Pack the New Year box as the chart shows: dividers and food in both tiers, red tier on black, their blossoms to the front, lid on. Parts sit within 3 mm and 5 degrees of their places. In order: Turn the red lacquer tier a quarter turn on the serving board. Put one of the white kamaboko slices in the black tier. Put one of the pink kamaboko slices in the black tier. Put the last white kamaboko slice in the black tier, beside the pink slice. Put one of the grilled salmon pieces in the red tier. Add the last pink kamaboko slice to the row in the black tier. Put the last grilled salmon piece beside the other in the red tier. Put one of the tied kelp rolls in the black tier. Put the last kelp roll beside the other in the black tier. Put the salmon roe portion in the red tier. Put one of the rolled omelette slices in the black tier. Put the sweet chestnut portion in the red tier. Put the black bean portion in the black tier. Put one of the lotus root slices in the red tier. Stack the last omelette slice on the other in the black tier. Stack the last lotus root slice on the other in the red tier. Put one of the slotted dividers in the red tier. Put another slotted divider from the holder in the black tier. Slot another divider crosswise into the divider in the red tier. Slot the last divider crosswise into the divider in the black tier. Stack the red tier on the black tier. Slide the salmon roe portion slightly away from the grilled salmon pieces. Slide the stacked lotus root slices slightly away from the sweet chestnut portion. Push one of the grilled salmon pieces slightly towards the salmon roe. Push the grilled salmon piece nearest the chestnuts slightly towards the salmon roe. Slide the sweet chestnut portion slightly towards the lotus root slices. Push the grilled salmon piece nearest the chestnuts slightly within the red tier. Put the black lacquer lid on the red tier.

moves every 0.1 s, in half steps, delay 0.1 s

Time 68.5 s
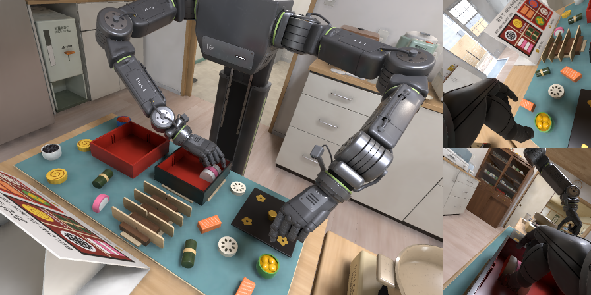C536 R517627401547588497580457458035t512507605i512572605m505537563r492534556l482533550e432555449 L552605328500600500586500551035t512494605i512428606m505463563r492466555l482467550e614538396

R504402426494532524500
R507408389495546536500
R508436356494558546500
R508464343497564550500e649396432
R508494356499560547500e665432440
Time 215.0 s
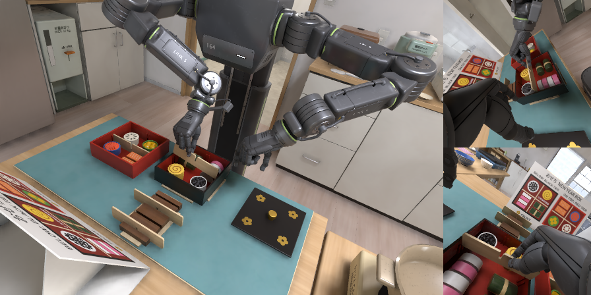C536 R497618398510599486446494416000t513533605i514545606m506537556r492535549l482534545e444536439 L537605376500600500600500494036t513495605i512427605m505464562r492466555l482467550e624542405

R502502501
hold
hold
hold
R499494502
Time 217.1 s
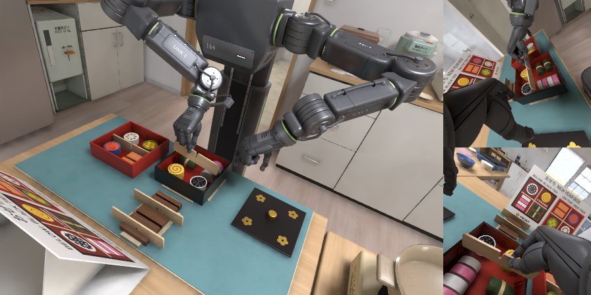C536 R498616397510599487447494415000t513533605i514545606m506537556r492535549l482534545e444535439 L537605376500600500600500494036t513495605i512427605m505464562r492466555l482467550e624542405

R502514501
R495510504
R492506507
hold
R495502504
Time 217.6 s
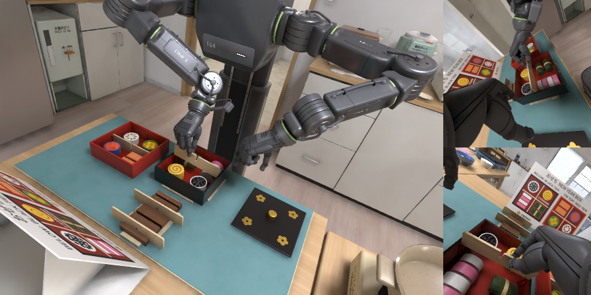C536 R498618398510599487446494416000t513533605i514545606m506537556r492535549l482534545e444536439 L537605376500600500600500494036t513495605i512427605m505464562r492466555l482467550e624541405

R498502504
R499502502
hold
hold
hold
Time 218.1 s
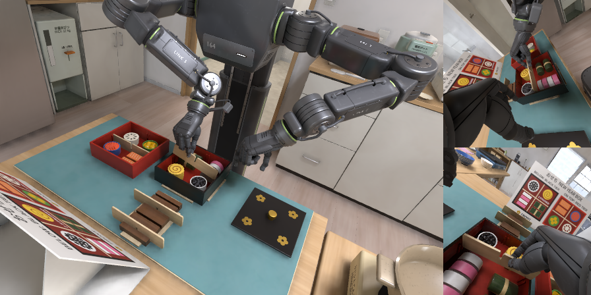C536 R498619398510599487446494416000t513533605i514545606m506537556r492535549l482534545e444537439 L537605376500600500600500494036t513495605i512427605m505464562r492466555l482467550e624541405

R501494503
R501490503
R502486501
R501484503
R499482502
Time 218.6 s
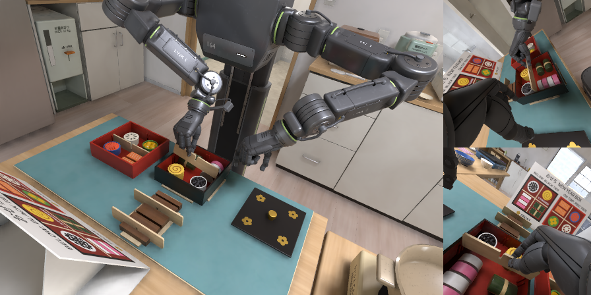C536 R498617397509599487446494416000t513533605i514545606m506537556r492535549l482534545e444536439 L537605376500600500600500494036t513495605i512427605m505464562r492466555l482467550e624541405

R499482502
R499492502
R502500501497500501500
R499500502
R498494504
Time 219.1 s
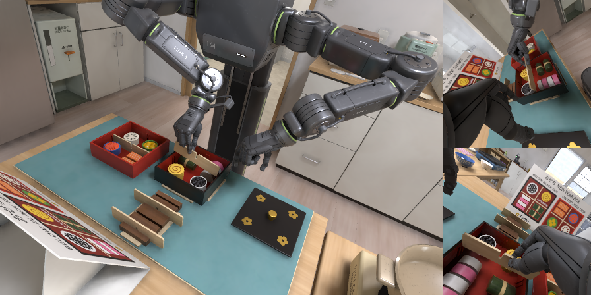C536 R498616397509599486446493416000t513533605i514545606m506537556r492535549l482534545e444535439 L537605376500600500600500494036t513495605i512427605m505464562r492466555l482467550e624541405

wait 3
R499498502
hold
hold
R503508499
R508516497500498500500
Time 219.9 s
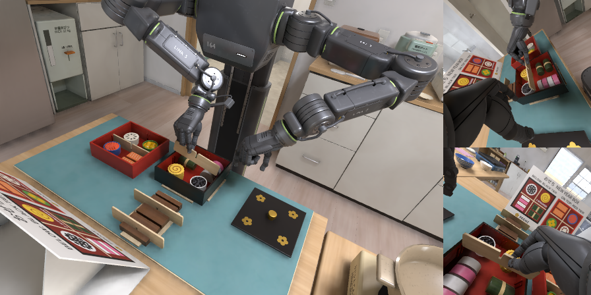C536 R498615397509599486446493416000t513533605i514545606m506537556r492535549l482534545e444535439 L537605376500600500600500494036t513495605i512427605m505464562r492466555l482467550e624541405

R508520497
R504516502e508508497
R495508504
R492504507
R492502507
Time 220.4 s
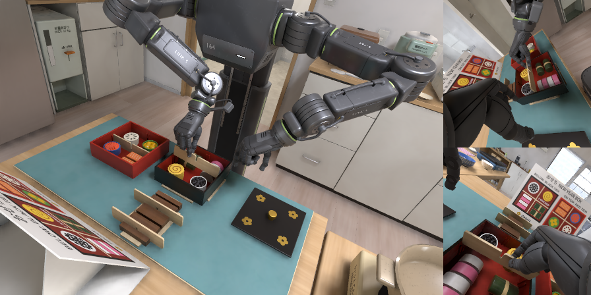C536 R498618397509599486447493415000t512533605i514545606m506537556r492535549l482534545e445536439 L537605376500600500600500494036t513495605i512427605m505464562r492466555l482467550e624542405

R495502506
R498502504
hold
hold
hold
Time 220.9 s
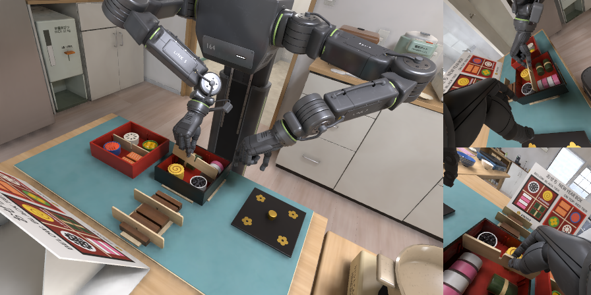C536 R498619398509599486447493415000t512533605i514545606m506537556r492535549l482534545e444537439 L537605376500600500600500494036t513495605i512427605m505464562r492466555l482467550e624542405

R502496501
R502492501
R502486501
R501482503
R499480502
R499484502
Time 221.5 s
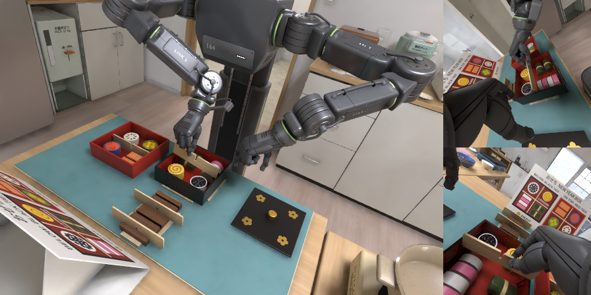C536 R498617397509599486447493415000t512533605i514545606m506537556r492535549l482534545e444535439 L537605376500600500600500494036t513495605i512427605m505464562r492466555l482467550e624542405

R499492502500502500500
R502500501
R501500503
R498496504
R498492504
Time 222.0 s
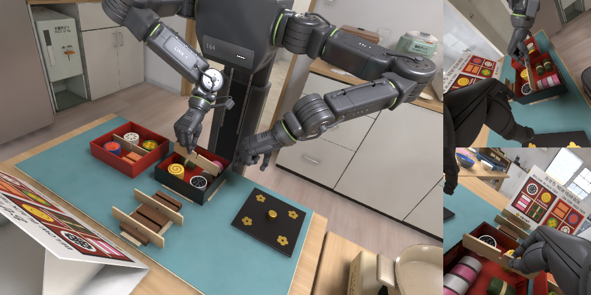C536 R498616397509599486447493416000t512533605i514545606m506537556r492535549l482534545e444535439 L537605376500600500600500494036t513495605i512427605m505464562r492466555l482467550e624542405

R498494504
hold
hold
R497500505496500491500e486500506
R495500506492500485500
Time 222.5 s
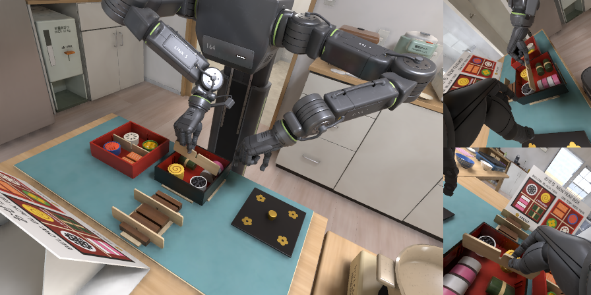C536 R498615397510598485447493416000t512533605i514545606m506537556r492535549l482534545e444535440 L537605376500600500600500494036t513495605i512427605m505464562r492466555l482467550e624542405

R495502506489500481500
R495504504491500482500
R496504503493500487500
R498502504
hold
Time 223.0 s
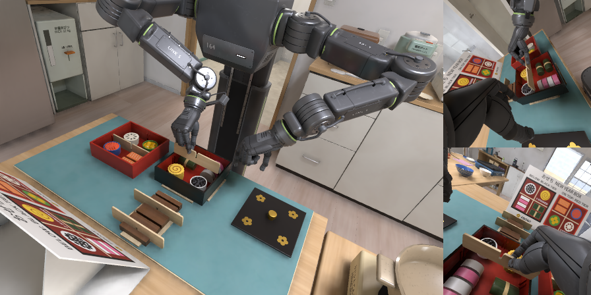C536 R498616398520596480446494416000t512533605i514545606m506537556r492535549l482534545e439537442 L537605376500600500600500494036t513495605i512427605m505464562r492466555l482467550e624542405

hold
hold
R499502502496500495500
R499508502496500491500
R499512502496500491500
R498514504e489528508
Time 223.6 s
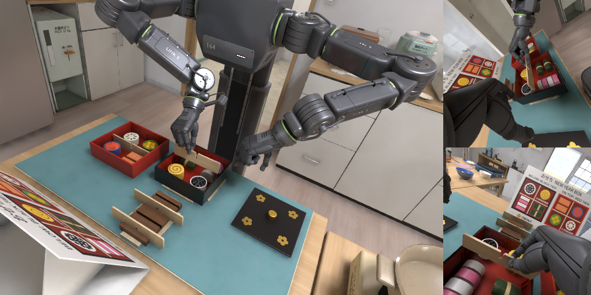C536 R498617398524595478446494416000t512533605i514545606m506537556r492535549l482534545e437539443 L537605376500600500600500494036t513495605i512427605m505464562r492466555l482467550e624542405

R496510503e489526508
R495508504e489524508
R495504504499500502500e498518504
R498504504502500505500
hold
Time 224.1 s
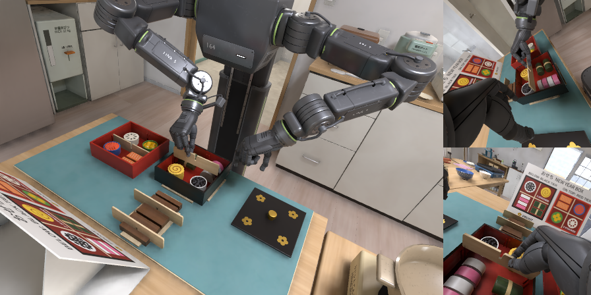C536 R497619398524595478446494416000t512533605i514545606m506537556r492535549l482534545e436543444 L537605376500600500600500494036t513495605i512427605m505464562r492466555l482467550e624542405

R502502501504500506500
hold
hold
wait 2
R501498503501500503500
R501500503500500504500
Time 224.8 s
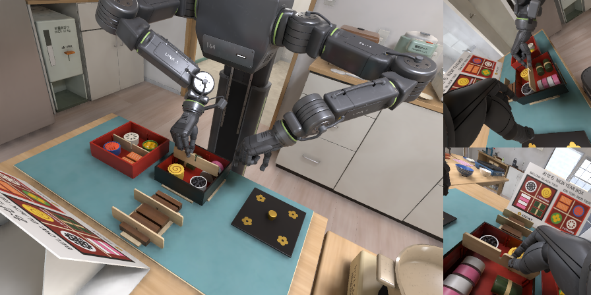C536 R497619398521596479446494416000t513533605i514545606m506537556r492535549l482534545e437543443 L537605376500600500600500494036t513495605i512427605m505464562r492466555l482467550e624542405

R502502501
R499506502
R499510502
R499510502t503509497
R499508502
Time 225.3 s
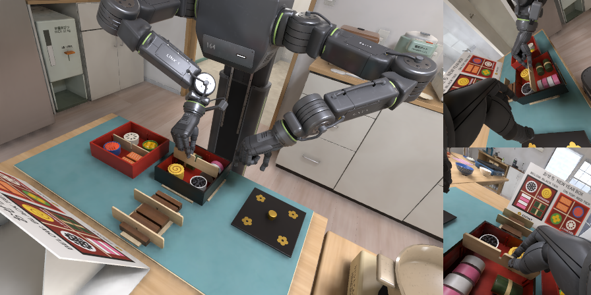C536 R497620398519596480446493416000t513533605i514545606m506537556r492535549l482534545e438544443 L537605376500600500600500494036t513495605i512427605m505464562r492466555l482467550e624542405

hold
hold
hold
R500504504499500502500
R500508504
R500516504
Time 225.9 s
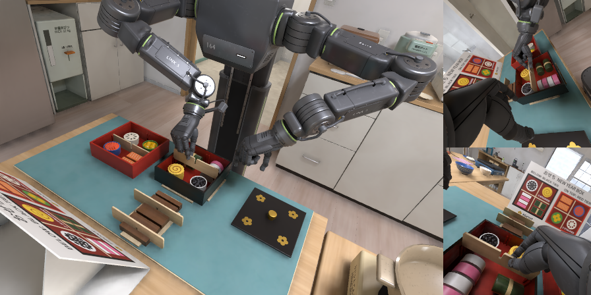C536 R497622398519596479446493416000t513533605i514545606m506537556r492535549l482534545e438545443 L537605376500600500600500494036t513495605i512427605m505464562r492466555l482467550e624542405

R498522504499500502500
R499526502
R499526502e508516497
R499522502e508512497
R499516502
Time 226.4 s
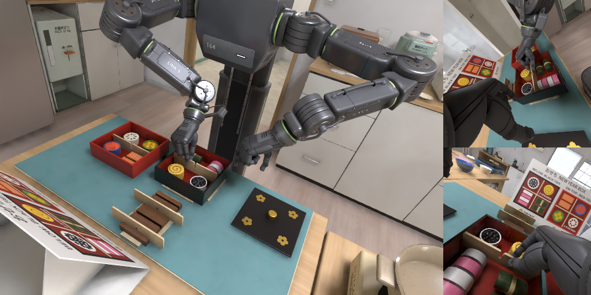C536 R498626398518596479446492416000t513533605i514545606m506537556r492535549l482534545e440548442 L537605376500600500600500494036t513495605i512427605m505464562r492466555l482467550e624542405

R499510502
hold
hold
hold
Rt501506498i501494498
Rt500502499i500498499
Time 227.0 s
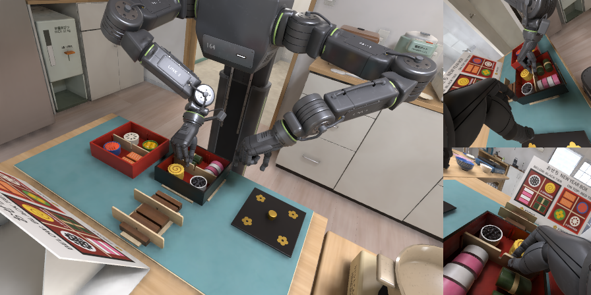C536 R497628398518596479446492416000t513533605i514545606m506537556r492535549l482534545e440549442 L537605376500600500600500494036t513495605i512427605m505464562r492466555l482467550e624542405

R498496504t500499500i500501500
Ri500501500
Rt501498500i500502500
Rt501497500i500502500
Rt500494500i499506500m500500501r500500501l500500501
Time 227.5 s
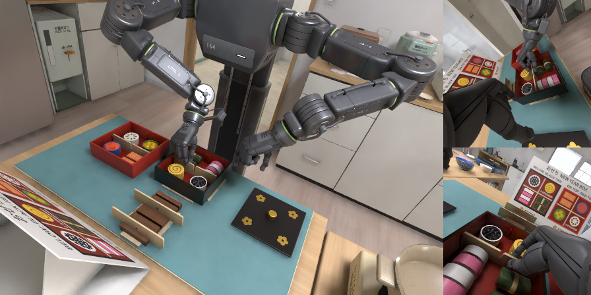C536 R497628398518596479446492416000t513531605i513547606m506537556r492535549l482534545e440549442 L537605376500600500600500494036t513495605i512427605m505464562r492466555l482467550e624542405

Rm500500502r500498502l500499502
Rt499497500r500499504l500498503
Ri500501500m500500502r500499504
Ri500500499m500500502r500500504l501499502
Rr500500502
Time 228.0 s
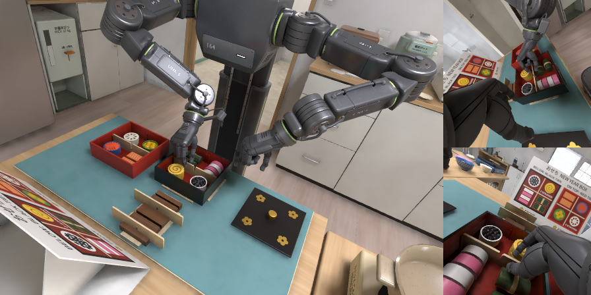C536 R497628398518596479446492416006t513526605i513552606m506537558r492534553l482532548e440549442 L537605376500600500600500494036t513495605i512427605m505464562r492466555l482467550e624542405

Rt500501500m500500502
R501496503r500500501l500501501
R501492503m500500502
R501488503
R499484502l500500501
R496476498m500499501
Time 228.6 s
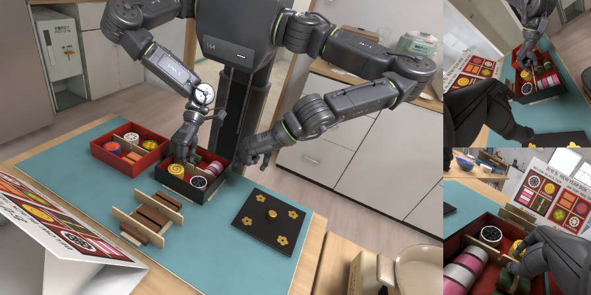C536 R498627398518596479446492416005t513527605i513552605m506537562r492534556l482533550e440548442 L537605376500600500600500494036t513495605i512427605m505464562r492466555l482467550e624542405

R492468489502498501500
R481456463506498505500e494456499
R465448433511496510500e500440496
R448456395515496514500e505450494
R435474368520494519500e516488490
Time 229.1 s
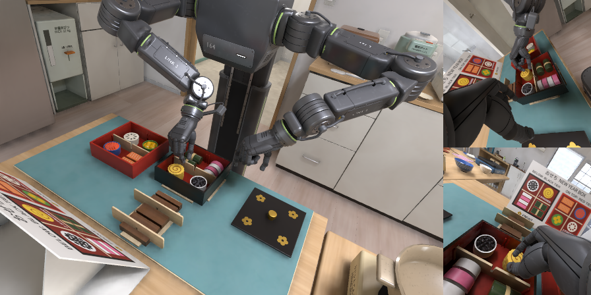C536 R494620391514598483447493415005t513527605i513552605m506536562r492534556l482533550e439540442 L537605376500600500600500494036t513495605i512427605m505464562r492466555l482467550e624542405

R430502355521494520500e526532489
R430526359521492520500
R441538387517494515500
R455536421510496512500
R474522458505498507500e531536491
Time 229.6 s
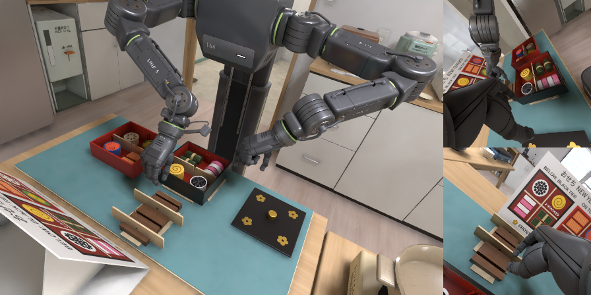C536 R480622364502600499452500412005t513527605i513552605m506536562r492534556l482533550e447547439 L537605376500600500600500494036t513495605i512427605m505464562r492466555l482467550e624542405

R487512482
hold
hold
hold
hold
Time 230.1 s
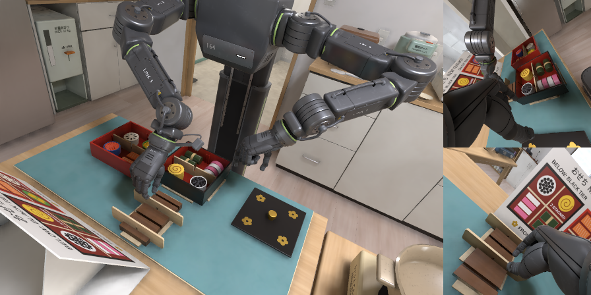C536 R478624361500600500452500412005t513527605i513552605m506536562r492534556l482533550e449549438 L537605376500600500600500494036t513495605i512427605m505464562r492466555l482467550e624542405

R501508503t500498500i500501500
R501518503497500501500e505524503
R501526503e507534504
R501530503e509538505
R499524502e506534505
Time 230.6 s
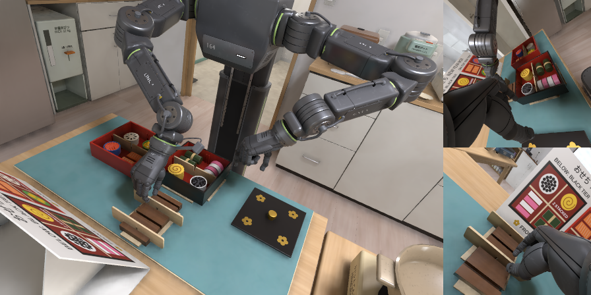C536 R478628360500600500452500412007t512525605i513553605m506536562r492534556l482533550e449553439 L537605376500600500600500494036t513495605i512427605m505464562r492466555l482467550e624542405

R499516502e504528506
R498508504
R498502504
hold
hold
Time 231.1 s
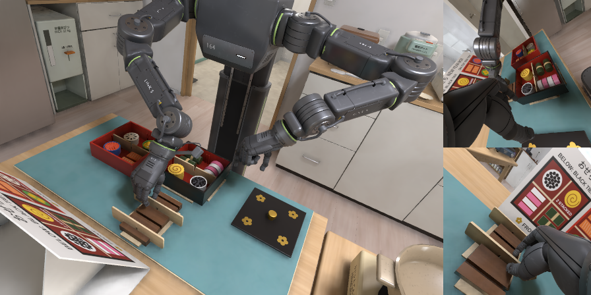C536 R478630360500600499452499412007t512525605i513553605m506536562r492534556l482533550e449557440 L537605376500600500600500494036t513495605i512427605m505464562r492466555l482467550e624542405

Rt500504500i500498500
Rt500506499i500496500
Rt500506499
Rt500505500i500496500
Ri500496500
Rt500503500i501495500
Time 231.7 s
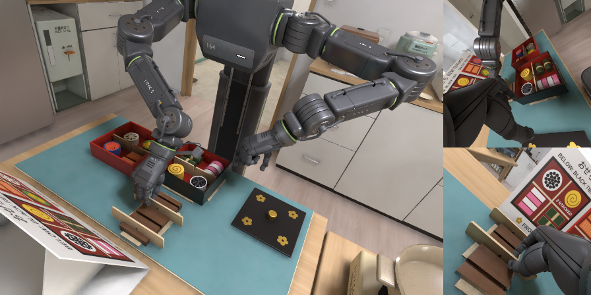C536 R478630360500600499452499412000t513532605i513548605m506536562r492534556l482533550e449557440 L537605376500600500600500494036t513495605i512427605m505464562r492466555l482467550e624542405

Rt500505500i501495500
Rt500502499i500498499
Rt501506498i501495498m500500499r500500498l500500499
Ri501494497m500500497l500500498
Rt501507498i501493498r500500497l501500498
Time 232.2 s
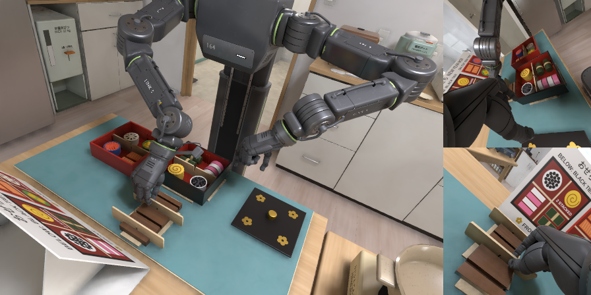C536 R478630360500600499452499412000t513533604i514546605m506536561r492534554l482533549e449557440 L537605376500600500600500494036t513495605i512427605m505464562r492466555l482467550e624542405

R501494503m500500497l501500498
R501490503m500500497r500500498l501500498e498506504
R499478502r500500498l500500498e493506505
R497470505
R494466512498492499500m500501498r500501498l500501499
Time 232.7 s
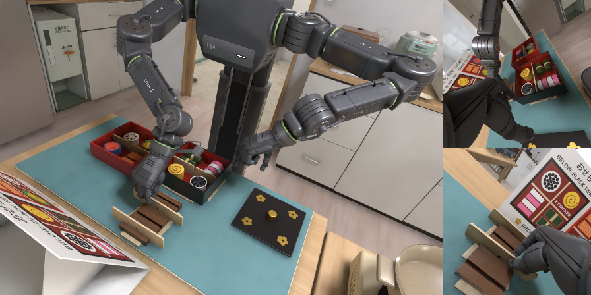C536 R478628361500600499452499412000t513533605i514546606m506536557r492534551l482533546e448557440 L537605376500600500600500494036t513495605i512427605m505464562r492466555l482467550e624542405

R486464522498480499500
R474454543498460499500
R459440562498442499500
R450428580499428497500
R446428589497420496500e378434586
